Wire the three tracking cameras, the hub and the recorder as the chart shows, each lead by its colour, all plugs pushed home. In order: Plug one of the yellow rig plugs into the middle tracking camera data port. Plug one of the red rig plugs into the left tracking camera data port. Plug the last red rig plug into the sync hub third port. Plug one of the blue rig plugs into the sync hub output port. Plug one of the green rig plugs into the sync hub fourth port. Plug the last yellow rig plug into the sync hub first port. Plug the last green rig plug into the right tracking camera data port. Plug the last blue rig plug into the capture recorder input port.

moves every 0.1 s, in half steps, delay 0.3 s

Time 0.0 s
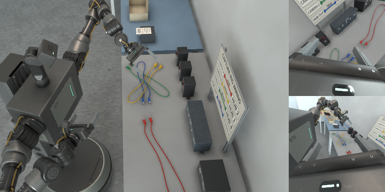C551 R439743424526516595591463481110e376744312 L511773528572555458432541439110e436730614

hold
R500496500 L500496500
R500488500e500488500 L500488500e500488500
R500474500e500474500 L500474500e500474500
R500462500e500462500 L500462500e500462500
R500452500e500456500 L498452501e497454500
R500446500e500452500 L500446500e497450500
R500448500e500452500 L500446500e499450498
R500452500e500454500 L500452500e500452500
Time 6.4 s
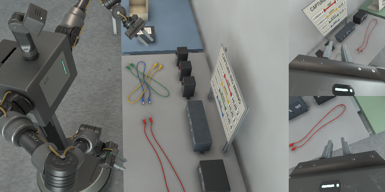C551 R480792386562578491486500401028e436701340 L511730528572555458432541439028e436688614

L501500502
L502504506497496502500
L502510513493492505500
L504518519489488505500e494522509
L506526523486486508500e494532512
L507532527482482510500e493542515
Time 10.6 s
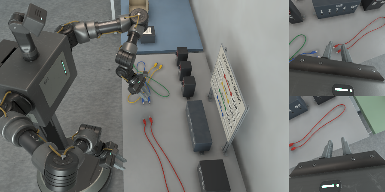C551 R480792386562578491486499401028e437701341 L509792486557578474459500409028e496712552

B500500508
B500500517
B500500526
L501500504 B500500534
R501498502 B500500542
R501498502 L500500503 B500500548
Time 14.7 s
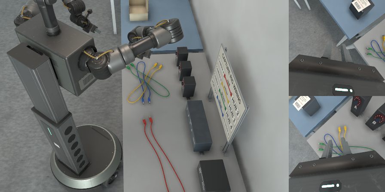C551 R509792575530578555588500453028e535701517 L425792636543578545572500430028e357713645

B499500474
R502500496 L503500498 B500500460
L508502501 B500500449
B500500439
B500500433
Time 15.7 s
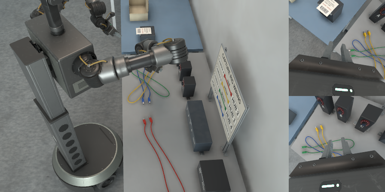C551 R527791539545578544571500429028e538701481 L465792622555578530548500413028e400713652

B500500444
R497498502 B500500453
L497500502 B500500466
B500500479
R501500504 L498500504
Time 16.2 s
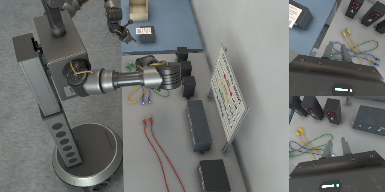C551 R532792504554578532551500414028e528702444 L492792600561578516526500403028e438712645

R499500506 L498500504
hold
L498500501
hold
R500500497
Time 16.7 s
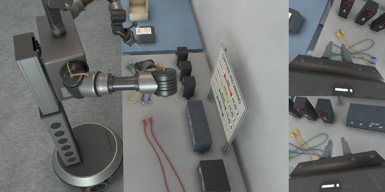C551 R532792498556578529547500412028e523702435 L497792595561578513520500402028e448712642

hold
hold
L500500500
L507506500498494501500
L516512499498488501500e524486476
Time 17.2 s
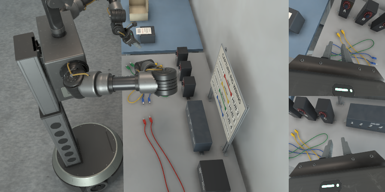C551 R532792498556578529547500412028e523702435 L497792595561578513521500402028e447713642

L528524498496480505500e545484459
L538532498496472508500e553484446
L546538500494464509500e561486433
L550540499494462509500e558496433
L552542498494462509500e551512437
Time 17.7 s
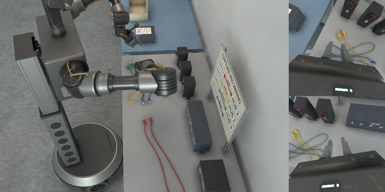C551 R532792498556578529547499412028e523701435 L500795595558579517530499405028e452711638

L549542497494462509500e545524442
L549544497494460509500
L551542496493460507500
L551544496493462507500
L555544495495464506500
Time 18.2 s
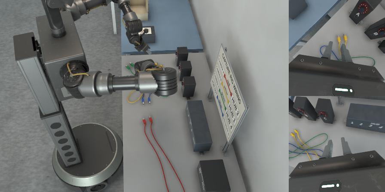C551 R532792498556578529547499412028e523702435 L513806595544585530559498420028e465712623

L560548495496466508500
L560550492496472505500
L551542493498480504500
L537530496498486501500
L519514499
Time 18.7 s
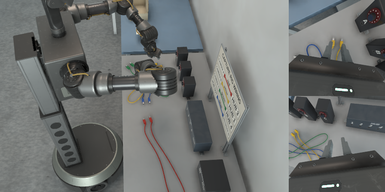C551 R532792498556578529547499412028e523701436 L527817594527589537582499443028e473722608

hold
hold
hold
hold
L505512504
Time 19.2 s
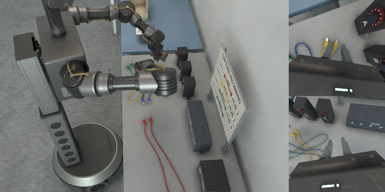C551 R532792498556578529547499412028e523701435 L533823593522590538586500450028e477729598

L507524507
L508538511
L509546513500502503500
L507546510
L503540505
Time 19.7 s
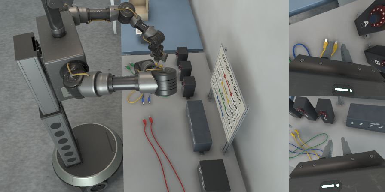C551 R532792498556578529547500412028e523702435 L534825594523590538586500449028e477731597

L500528500
L500522500
hold
hold
hold
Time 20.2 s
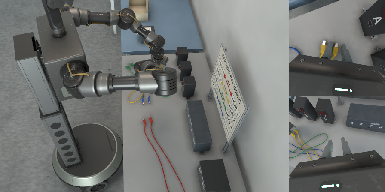C551 R532792498556578529547499412028e523701435 L535835596522590538586501449028e476738594

L499500498500500500472
hold
hold
hold
hold
hold
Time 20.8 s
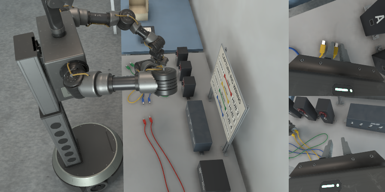C551 R532792498556578529547500412028e523702435 L535836595522590538586501449014e476739593

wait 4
R493500515504500502497 L498490501
R483502531508502504500 L498476501499500498500
R470504558516504506500 L496460501498502497500
R458504580523504508500 L492452499494506495500
R451504598527504511500 L482452495488514489500e481448577
R446506604528506512500e501520585 L474458494482520485500
R444504608531506513500e497520587 L466464490477522482500
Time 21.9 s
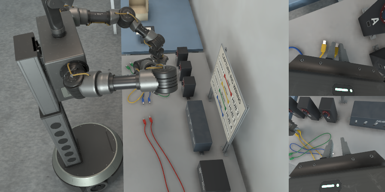C551 R529792503554577533546506411025e524702441 L535832595523590537586499448013e476736596

R442504609531506513500 L463468489475524481500
R444504608531506513500 L462468488473526480500
R444504608531504513500 L461468486473528480500
R444504608531504513500 L461468486473526480500
R444504605530506511500e483548570 L461468486475526481500
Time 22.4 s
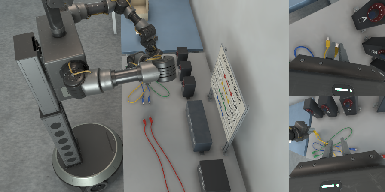C551 R516793529549573549539531414025e524708461 L529822594539590519576481437013e467726619

R444504608531506513500e479552564 L459468487475526481500
R447502605530506511500e480556555 L460466489473526480500
R456506597527504511500e483556539 L460466489473526480500
R466508587523502508500e481542533 L462464488475526478500
R484518572516502506500e483526531 L461468486476526480500
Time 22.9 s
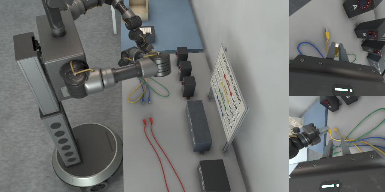C551 R502795556544563564531556423025e520719479 L519814590555583491555456429013e448725641

R500520556510502503500 L463468489477524482500
R509518538506500501500 L470476492482518485500
R510512522 L481484497488512489500
R509506509 L492492496494506495500
L498496497
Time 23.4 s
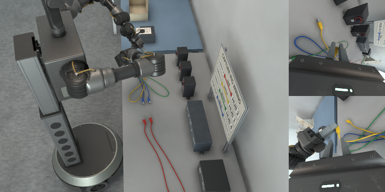C551 R496798576543555572524570433025e516729488 L509806587562569462531434432013e428729654

hold
hold
hold
hold
R505506507
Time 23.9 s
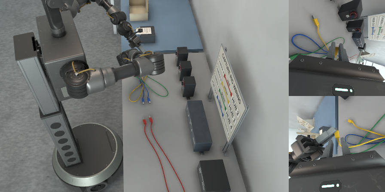C551 R497800579542554573524571434025e515729490 L507803586563563455524429434013e422730657

R508512514
R512518521
R513520525498498501500
R513518522
R510514518
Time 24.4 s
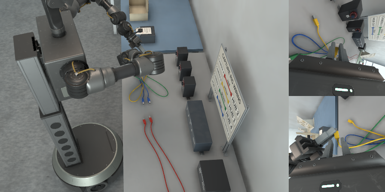C551 R498801580542554573524571434025e515729490 L507803587563563456524429434013e422730657

R506508508
hold
R500500500
R500500500500500500475
L500500500
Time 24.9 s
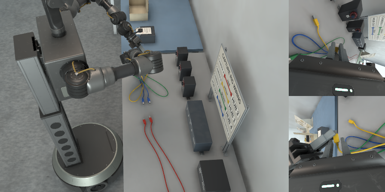C551 R501805585541555573524570433025e513731493 L507803587563563456524429434013e422730657

hold
hold
L500500500500500500515
hold
hold
hold
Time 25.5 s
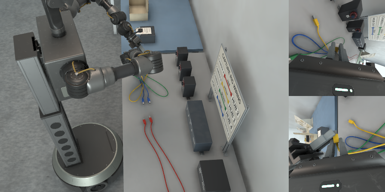C551 R501805585541555573524570433015e513731493 L507803587563563456524429434013e422730657

L497498500
L489490505
R503500498499500498500 L479480515502500499500
R513506494493504497500 L469470529507502500500
R524512488485506496500 L461468539514502500500e459458519
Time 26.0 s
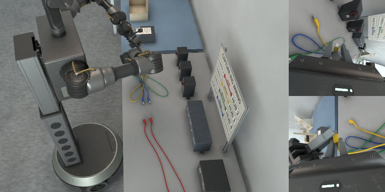C551 R501805585541555573524570433015e513731493 L506803587563563456524429434028e422730657

R539520482475508496500 L465472544526502502500e467456516
R552526476467512494500 L470482548534502500500e477462509
R560528470463514492500 L476488549540502501500e491462504
R560530468462514490500 L478494549543502502500
R560530468461514493500 L478492549543502502500
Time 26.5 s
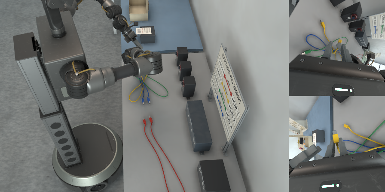C551 R506808583546562564523561424015e513732493 L499797595563568463524438425028e414723660

R561528469461516493500 L479490551543502502500
R561528469460516491500 L478490549543502502500
R560528468462514490500 L478490549542502500500
R560528468462514490500 L480490548542502500500
R560528470464514491500 L480490545540502501500
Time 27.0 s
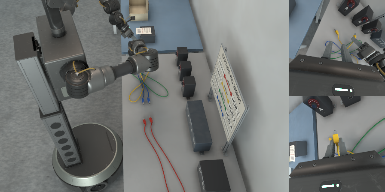C551 R521815575556575536516532407015e508733500 L493794608562577488522468408028e413715661

R556530475471510493500 L487492534530502501500e521476492
R554534479479506495500e472536519 L490494524520502501500
R549536486489504498500e486542500 L496496512510500500500
R541538489e494542492
R531530493e499530491
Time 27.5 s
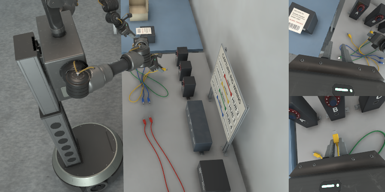C551 R536823568563577507507503400015e499737511 L489792618562578510520497402028e415710660

R522522497 L499500498
R513510501
hold
hold
hold
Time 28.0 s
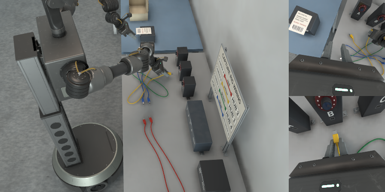C551 R544830566564577503506500400015e497745510 L488792619562578512520499402028e416709659

R502500499
hold
hold
hold
R507500500
R516500499
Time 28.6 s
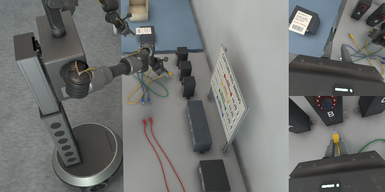C551 R545830566564577504506500400015e497746510 L488792619562578512520499402028e416709659

R527500501
R536498502
R538498502
R534500500500500497500e492512503
R527500501e494512499
R520498501
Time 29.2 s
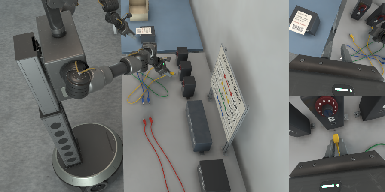C551 R550830567564577504506500400015e496746511 L488792619562578512520499402028e416709659

R516498501
R512500499
R509498499
hold
hold
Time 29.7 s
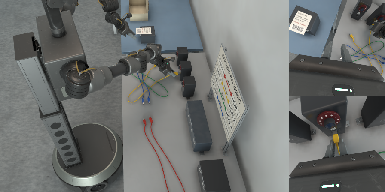C551 R556830567564577504506500400015e494748512 L488792619562578512520499402028e416708659

R509498499
R512500499e499508498
R514500500e496510501
R519500499e494510502
R522502500e492508503
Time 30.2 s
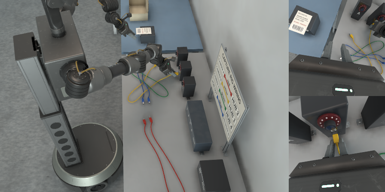C551 R557830567564577504506500400015e493748512 L488792619562578512520499402028e416708659

R524502500e490508507
R522504500e496508501
R513502498e502506496
R509502499e511502488
R503500498e516502484
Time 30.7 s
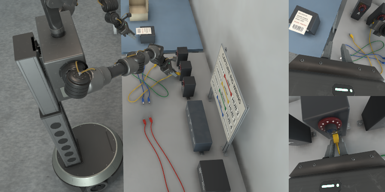C551 R558830567564577503505500400015e492750513 L488792619562577512520499402028e416709659

R499498498e517502483
R496498498e512502486
Re507502493
hold
hold
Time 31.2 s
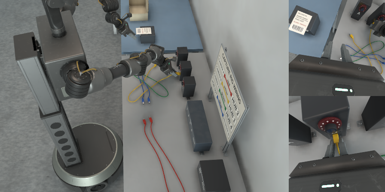C551 R558830567565576504506500400015e494750510 L488792619562578512520499402028e416709659

hold
R496498498500500500510
hold
hold
hold
R499496498
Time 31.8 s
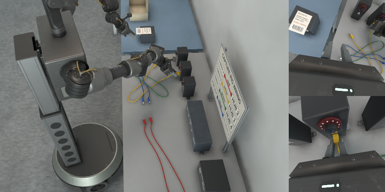C551 R558830567565576504506500400021e495751509 L488792619562578512520499402028e416709659

R490486500
R479474498498500501503
R468460493498494501500
R463450489498486501500
R470452482497476502500
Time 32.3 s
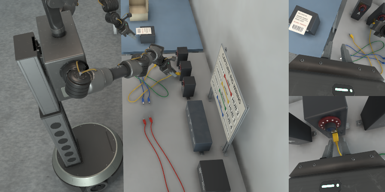C551 R557829567565576504506500400028e497750508 L488792619562578512520499402028e416709659

R474464474493468505500
R480474465493462505500
R479482456495458506500
R475488444493458507500
R469494431492458506500
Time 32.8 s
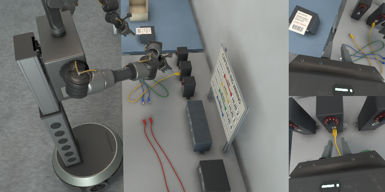C551 R549818563562578513524497403028e508744497 L488792619562578512520499402028e416709659

R467498425493456505500
R465500422495456506500
R464498420493458507500
R464498420492458506500
R464500420493458505500
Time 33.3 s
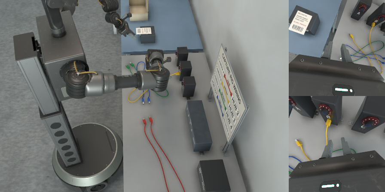C551 R542816548551581529557493418028e520739473 L488792619562578512520499402028e416709659

R463500419493456505500
R464500420495456506500
R464500420495456506500
R464500420495458506500
R463498419493458505500
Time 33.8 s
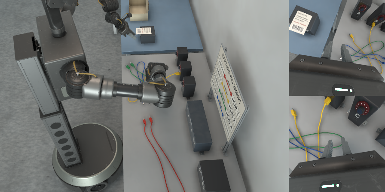C551 R533815528536585540582492444028e524735446 L488792619562578512520499402028e416709659

R463498419493458505500
R463498419495458506500
R463500419493458507500
R464500418492458506500
R464506420493456505500e475482440
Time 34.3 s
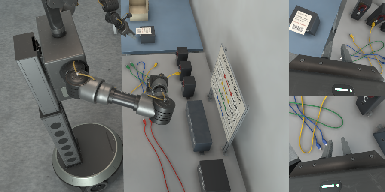C551 R525815508517588545597493477028e521732421 L488792619562578512520499402028e416709659

R467514425493458505500
R469526431493460505500
R475532440493464505500
R481530455496472505500
R487522470498480504500
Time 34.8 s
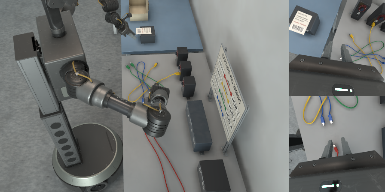C551 R516817489498591542599497513028e515728404 L488792619562578512520499402028e416709659

R492512486
R497504495498496501500
R500500500
hold
hold
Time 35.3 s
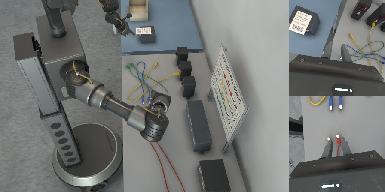C551 R512822480488592538595500531028e512729400 L488792619562578512520499402028e416709659

R498512504
R499524508499498498500
R496540512499496498500
R498548514
R497548510500498500500
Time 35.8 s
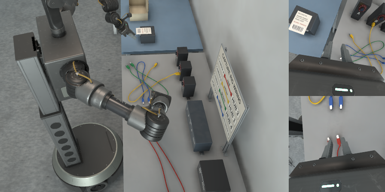C551 R512824481487592538595500532028e512730400 L488792619562578512520499402028e416709659

R499538506
R498530501
R500522500
R500512500 L500500500
hold
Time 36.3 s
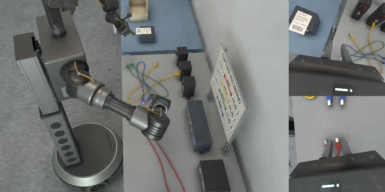C551 R512834483487592537594500534028e514736405 L488792619562578512520499402028e416708659

hold
R499500498500500500472
hold
R500500500
hold
hold
